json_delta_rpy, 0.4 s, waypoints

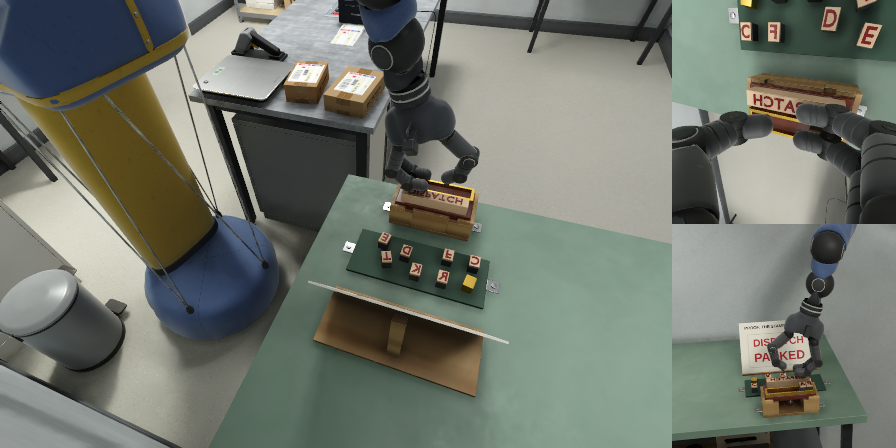R 842 122 113, 33 13 -94, -91 -22 -35, 21, tips 0 -22 159, 15 21 160, -15 21 160. Base. Camera 988 -377 589, -40 51 -76, 82 57 -5

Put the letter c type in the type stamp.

{"arm": {"position": {"x": 89.3, "y": -47.6, "z": -25.3}, "rotation": {"roll": -2.3, "pitch": 5.6, "yaw": -0.1}, "thumb": {"thumb_x": 0.0, "thumb_y": 0.3, "thumb_z": 0.0}, "index": {"index_x": 0.0, "index_y": -0.5, "index_z": -0.1}, "middle": {"middle_x": 0.0, "middle_y": -0.5, "middle_z": -0.1}}, "base": {"forward": 0.0, "left": 0.1, "turn_left": 0.0}}
